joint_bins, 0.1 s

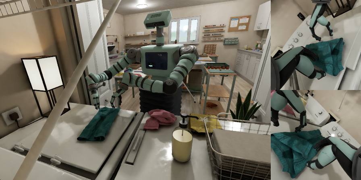R joints 34 47 -25 93 94 -72 2, 520 -208 70, 2 16 -99, 69 71 13, 45, tips 12 10 104, 18 68 105, 4 68 105. L joints 61 7 -65 92 50 -111 112, 445 -112 69, 11 -1 -99, -99 12 -11, 45, tips 13 -10 105, 18 -68 105, 3 -69 105. Torso joints 345. Base. Camera 1011 471 470, -75 -56 -35, -58 82 -6

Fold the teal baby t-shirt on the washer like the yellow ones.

122 131 130 134 128 130 128 144 128 128 128 128 128 128 128 128 128 127 127 126 128 125 129 129 143 128 128 128 128 128 128 128 128 128 128 128 128 128
